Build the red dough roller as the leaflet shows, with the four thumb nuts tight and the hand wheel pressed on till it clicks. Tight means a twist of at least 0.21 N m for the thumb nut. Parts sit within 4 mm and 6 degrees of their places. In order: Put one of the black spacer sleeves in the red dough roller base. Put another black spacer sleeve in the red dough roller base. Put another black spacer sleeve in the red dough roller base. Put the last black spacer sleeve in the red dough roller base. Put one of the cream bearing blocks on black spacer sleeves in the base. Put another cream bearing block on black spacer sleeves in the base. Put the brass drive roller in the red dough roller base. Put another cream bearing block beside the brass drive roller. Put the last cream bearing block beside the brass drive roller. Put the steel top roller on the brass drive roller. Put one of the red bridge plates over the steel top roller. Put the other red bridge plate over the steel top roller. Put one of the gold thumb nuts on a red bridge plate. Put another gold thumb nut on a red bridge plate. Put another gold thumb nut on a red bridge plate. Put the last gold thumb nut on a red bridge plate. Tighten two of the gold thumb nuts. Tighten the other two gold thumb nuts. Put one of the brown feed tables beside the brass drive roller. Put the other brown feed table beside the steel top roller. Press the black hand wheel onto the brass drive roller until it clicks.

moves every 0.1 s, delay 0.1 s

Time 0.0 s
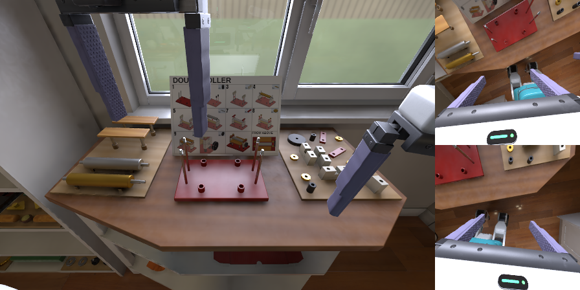C538 R558559278500600500595500468128e616504232 L476534302500600500595500468128e406485283 E518538

hold
R500497500 L500497500
R500491500e500491500 L500491500e500491500
R500483500e500482500 L500483500e500482500
R500477500e500478500 L500477500e500478500
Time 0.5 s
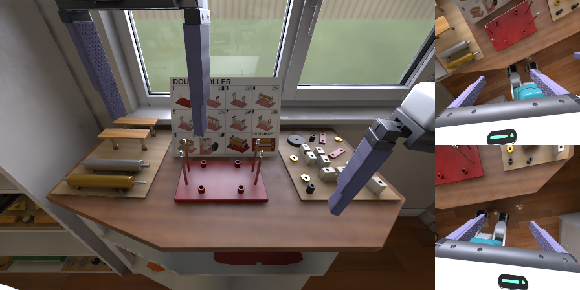C538 R558558278500600500595500468128e615505231 L476533302500600500595500468128e406486283 E518538

R500475500e499478500 L500475500e501478500
R500476500e499478500 L500476500e501479500
R500480500e500480500 L500480500e500480500
R500481500e500481500 L500481500e500480500
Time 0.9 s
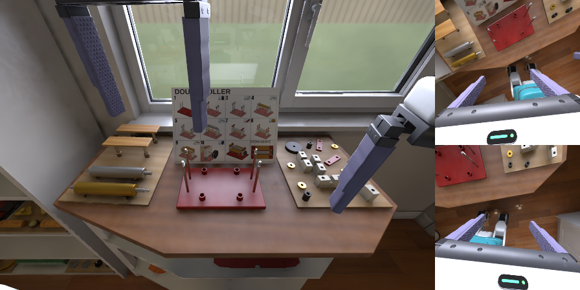C538 R558557278500600500595500468128e615504232 L476532302500600500595500468128e407485283 E518538

R500484500e501482500 L500484500e499481500
R500491500e501487500 L500491500e498486501
hold
hold
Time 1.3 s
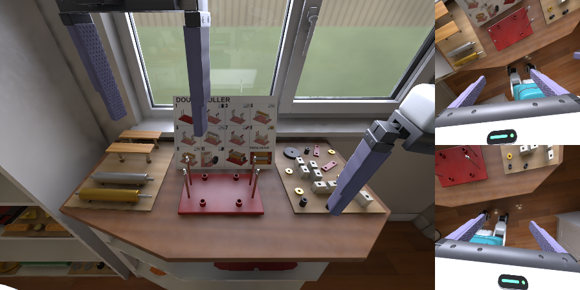C538 R558559278500600500595500468128e616505232 L476534302500600500595500468128e406485283 E518538

R500500500
hold
R500500500500500500460 L500500500
R503506509500500500460 L494508503
R508514521500500500460 L486519508500499500500
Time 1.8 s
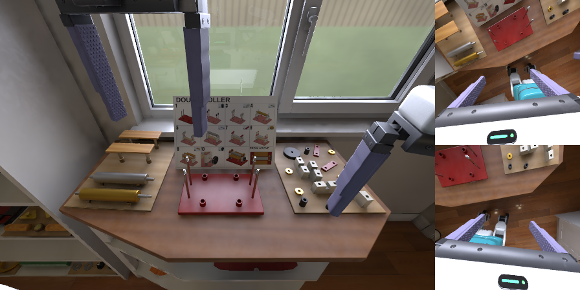C538 R558559278500600500595500468128e616505233 L476534303500600500595500468128e405486284 E518538

R512522531500500500460 L479528513500498500500
R514528536500500500460 L475534515500498500500
R513532537500500500460e497513517 L474536515500497500500e475523502
R512535536501500499460e496512518 L473536515500497500500e476523500
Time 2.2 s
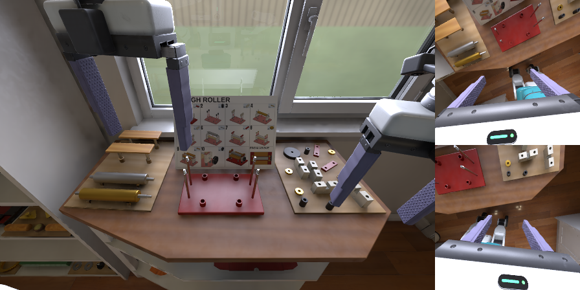C538 R563570292499600499595500468080e615511240 L467547308500600500596500471128e395495285 E518538

R510537535501500499467e495515519 L472536515500497500500e476531504
R508538534e494517519 L473537516500497500500e477535505
R506540532e493518520 L473537516500497500500
R504541531e492517519 L473536515501497501500
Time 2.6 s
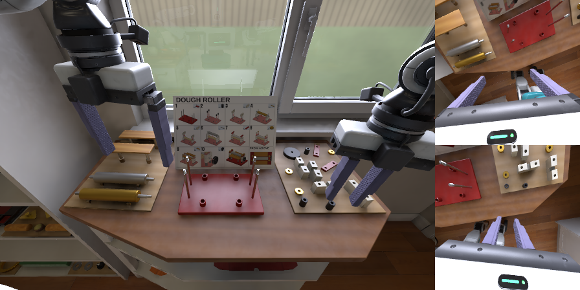C538 R567586307500600499595500468036e612518249 L455564315501600499597499475128e385509286 E518538

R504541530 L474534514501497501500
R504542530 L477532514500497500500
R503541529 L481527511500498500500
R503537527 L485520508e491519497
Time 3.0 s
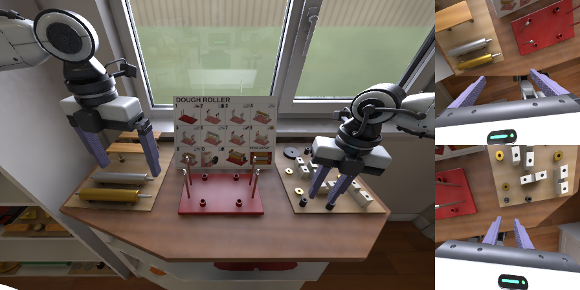C538 R569605320500600499595499468036e607527258 L444579321501600499598499480128e378520284 E518538

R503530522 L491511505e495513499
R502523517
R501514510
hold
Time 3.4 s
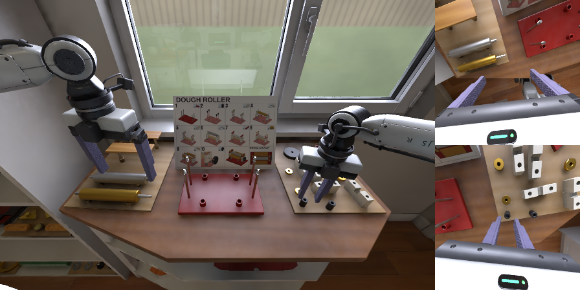C538 R570617328500600499595500468036e603534263 L441583323500600500598500480128e377523284 E518538

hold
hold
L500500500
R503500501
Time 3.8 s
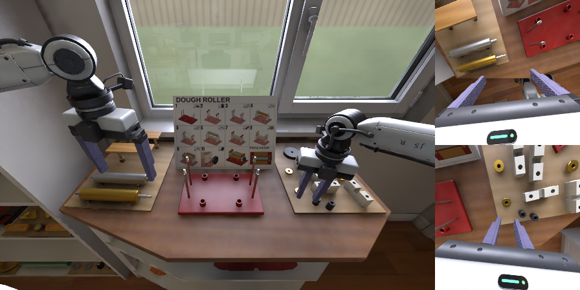C538 R570617329500600500595500468036e603534263 L441583323500600500598500480128e377523284 E518538

R512500502
R519501502
R519501502501499500500
R514500501
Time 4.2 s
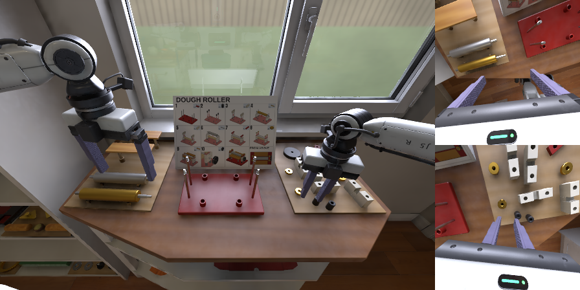C538 R576618329500600500595500468036e605534262 L441583323500600500598500480128e377523284 E518538

R508500501500500500500
hold
hold
hold
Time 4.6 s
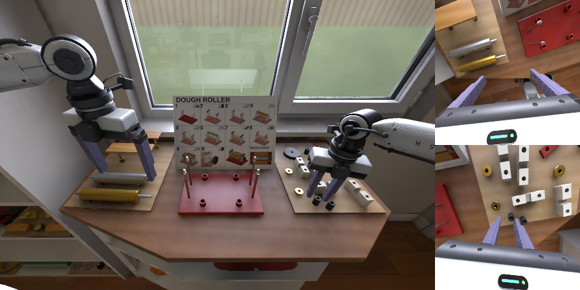C538 R579618330500600500595500469036e605535261 L441583323500600500598500480128e377523284 E518538

R501499500500508500500
R503499500500517500500
R504500500500523500500
R503500501500526500500
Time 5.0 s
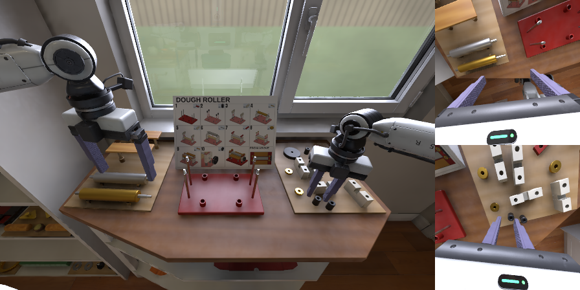C538 R579617330500600500590500457036e606534261 L441583323500600500598500480128e377523284 E518538

R503500501500527500500
R503500500500527500500e499496501
R503500500500525500500
R503500501500522500500
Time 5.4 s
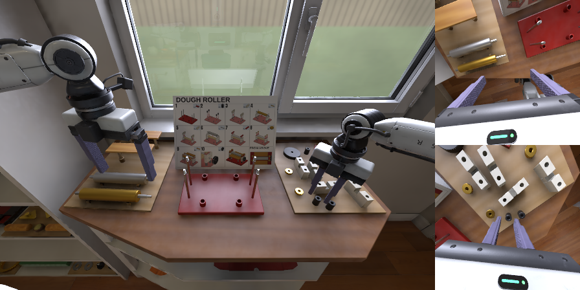C538 R581618330500600500562500422036e605533261 L441583323500600500598500480128e377523284 E518538

R502500501500518500500
R502500500500514500500
R501500500500508500500
hold
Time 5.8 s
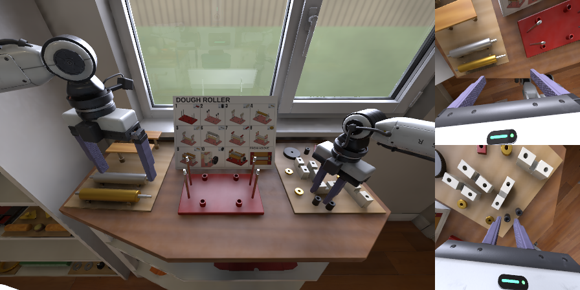C538 R582618330500600500541500409036e605533261 L441583323500600500598500480128e377523284 E518538

hold
R500508501
R500516501
R500517501
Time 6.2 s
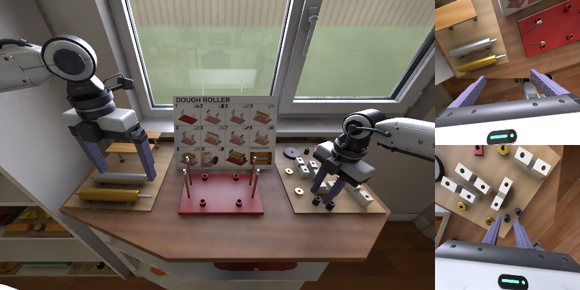C538 R582619330500600500540500408036e605534261 L441583323500600500598500480128e377523284 E518538

R500513500
R500507500
hold
hold
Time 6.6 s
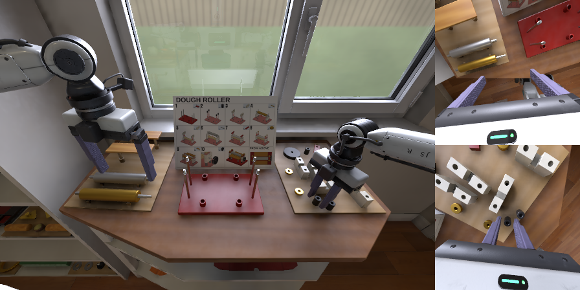C538 R582625331500600500540500408036e605537262 L441583323500600500598500480128e377523284 E518538

R500500500501499500464
hold
R501500500500500500500
R500500500
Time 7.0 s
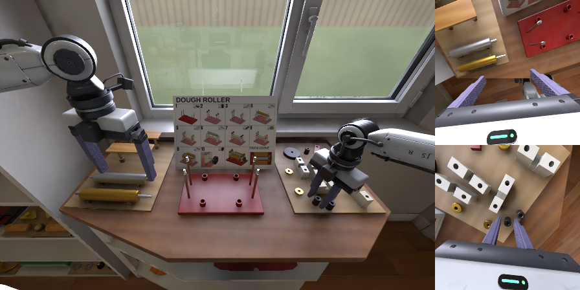C538 R582625331500600501541501409036e605537262 L441583323500600500598500480128e377523284 E518538

hold
hold
R499498500
R495486500
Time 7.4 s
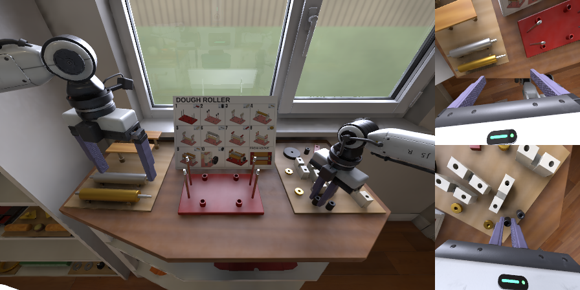C538 R582625331500600500541500409019e605537262 L441583323500600500598500480128e377523284 E518538

R488472501
R476466502
R465466502e486480508
R459468503e481479510
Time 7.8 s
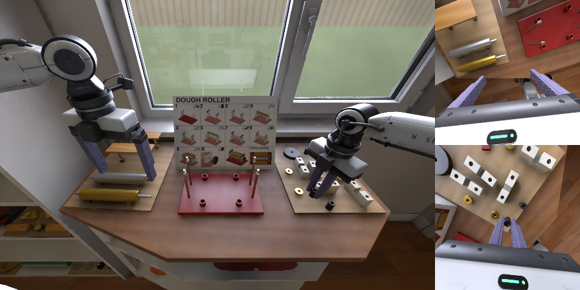C538 R572611331500600501541500409019e602530263 L441583323500600500598500480128e377523284 E518538

R458469504
R458470503
R458470503
R457471503
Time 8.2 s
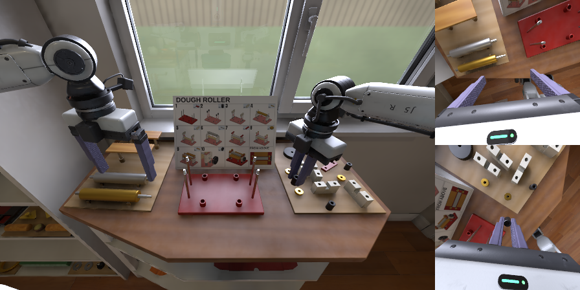C538 R553598333501600500541500409019e592523269 L441583323500600500598500480128e377523284 E518538

R456472504
R458476504
R461480503
R470489502
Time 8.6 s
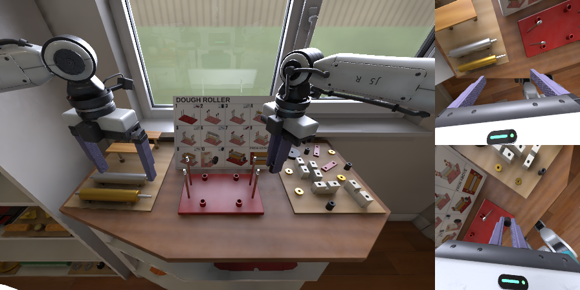C538 R535587334500600500541500409019e578518273 L441583323500600500598500480128e377523284 E518538

R479498502
R489501501
R496501500500500501500
hold
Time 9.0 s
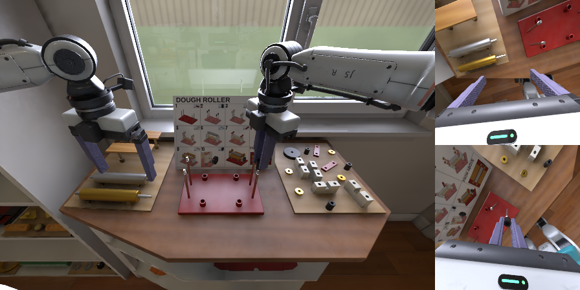C538 R529586335500600500541500409019e574518275 L441583323500600500598500480128e377523284 E518538

hold
R500503501
R501506501499500500500
R501509500
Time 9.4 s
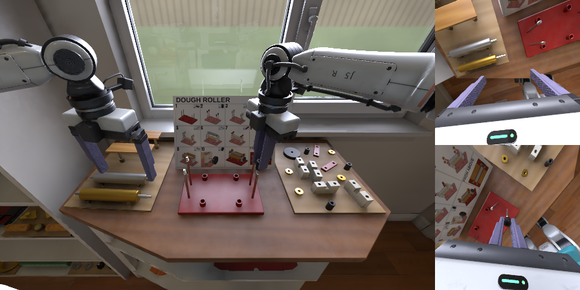C538 R529587335500600500541500409019e574519275 L441583323500600500598500480128e377523284 E518538

R500511500
R500518500
R500526500
R500532500
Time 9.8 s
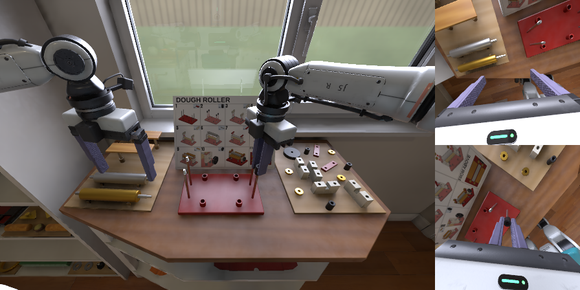C538 R529594335500600500541500409019e574521276 L441583323500600500598500480128e377523284 E518538

R500534500500500501500e502514503
R500536500e501514503
R500536500
R500534500
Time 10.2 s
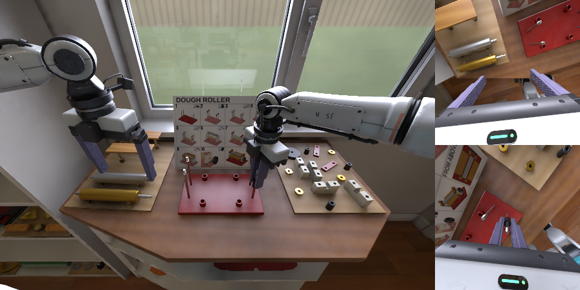C538 R529611335499600499541500409019e575530277 L441583323500600500598500480128e377523284 E518538

R500531500
R500525500
R500518500
R500509500
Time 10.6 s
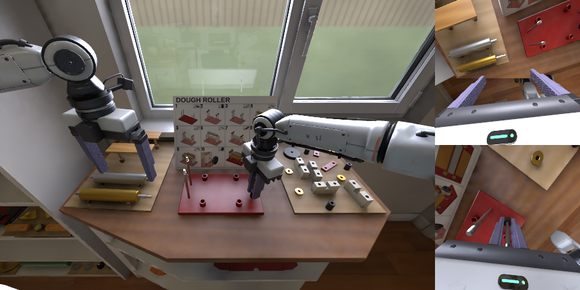C538 R529622335499600499541500409019e575535278 L441583323500600500598500480128e377523284 E518538

hold
hold
R500501500500500500510
R500501500500500500508
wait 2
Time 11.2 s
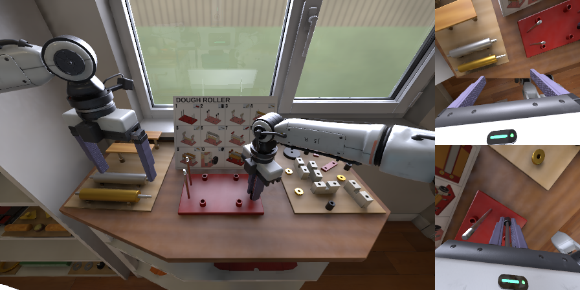C538 R529623335499600500541500409025e574536278 L441583323500600500598500480128e377523284 E518538

R500490500
R500474500
R500459500
R500449500
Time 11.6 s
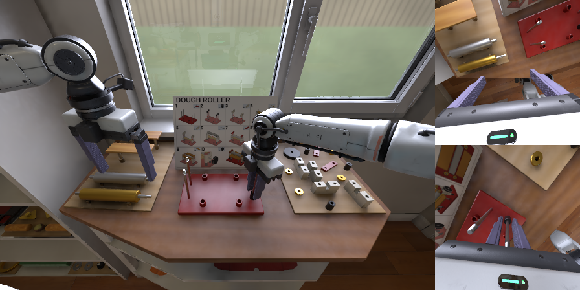C538 R529618335499600500541500409027e575534278 L441583323500600500598500480128e377523284 E518538

R501445499
R503445498500501500500
R509449492500503500500
R518454484499504500500e517473485
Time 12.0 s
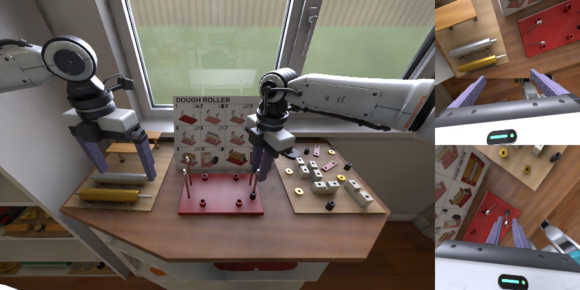C538 R530592334499600500540501408027e578519274 L441583323500600500598500480128e377523284 E518538

R527464476499505500500e528475479
R535477469499507500500
R540489464499507500500
R541498463500507500500
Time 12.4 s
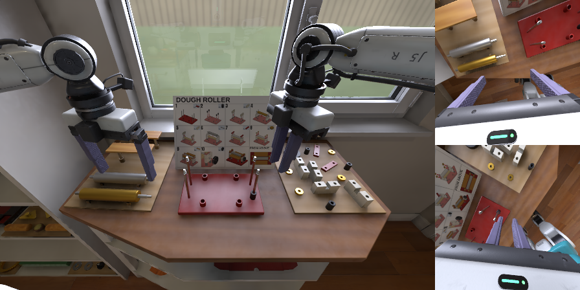C538 R543578323499600500531500405027e594511263 L441583323500600500598500480128e377523284 E518538

R541502463499507500500
R542505463499507499500e538500463
R542506463499508499500e535502461
R542505462499508500500e533506459
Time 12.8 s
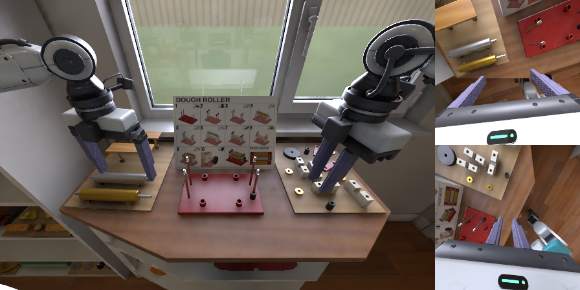C538 R561579306500600501521501402027e611511246 L441583323500600500598500480128e377523284 E518538

R542505462499507500500e530509457
R542506463499507500500e527512455
R542506463499507500500
R541505463499507499500
